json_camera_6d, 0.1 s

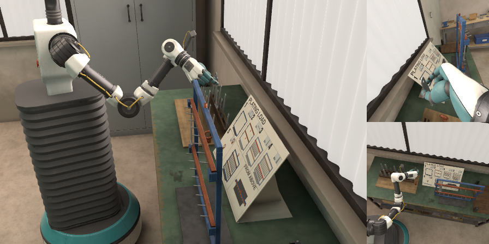R 127 -165 1491, 79 49 36, 10 47 -87, 8, tips 15 30 124, 15 63 125, 7 44 67, -10 41 60, -21 40 55. Base. Camera 1681, -3 -87 -49
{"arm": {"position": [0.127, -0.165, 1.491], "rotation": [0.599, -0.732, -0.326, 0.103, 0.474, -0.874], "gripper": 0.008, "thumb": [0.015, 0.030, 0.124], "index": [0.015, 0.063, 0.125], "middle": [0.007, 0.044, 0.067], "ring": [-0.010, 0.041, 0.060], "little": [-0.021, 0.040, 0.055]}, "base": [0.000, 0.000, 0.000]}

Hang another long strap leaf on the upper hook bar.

{"arm": {"position": [0.116, -0.147, 1.436], "rotation": [0.547, -0.760, -0.351, 0.104, 0.478, -0.872], "gripper": 0.000, "thumb": [0.015, 0.035, 0.123], "index": [0.016, 0.058, 0.124], "middle": [0.007, 0.044, 0.067], "ring": [-0.010, 0.041, 0.060], "little": [-0.021, 0.040, 0.055]}, "base": [0.000, 0.000, 0.000]}
